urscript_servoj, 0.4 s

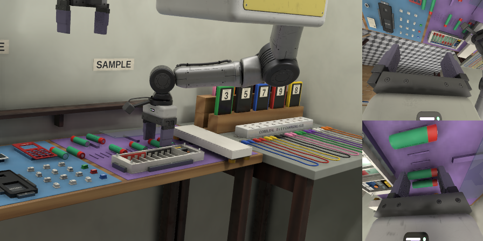R joints 25 38 -56 96 42 -81 -39, 424 -231 26, 0 0 -100, 100 -8 0, 64. L joints 75 26 -79 116 80 -99 88, 420 51 333, 0 0 -100, 0 -100 0, 94. Torso joints 487. Base. Camera -563 778 405, 65 -73 -22, -73 -68 9
servoj([0.4437, 0.6687, -0.9825, 1.6787, 0.7365, -1.4204, -0.6777]) # right
rq_move(82) # right
servoj([1.3067, 0.4572, -1.3824, 2.0330, 1.3879, -1.7365, 1.5386]) # left
rq_move(0) # left
set_torso([0.487])
set_base([0.000, 0.000, 0.0000])

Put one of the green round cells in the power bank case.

servoj([0.4433, 0.6788, -0.9807, 1.8004, 0.7343, -1.5045, -0.6020]) # right
rq_move(108) # right
servoj([1.3065, 0.4586, -1.3824, 2.0345, 1.3882, -1.7369, 1.5390]) # left
set_base([0.000, 0.000, 0.0001])
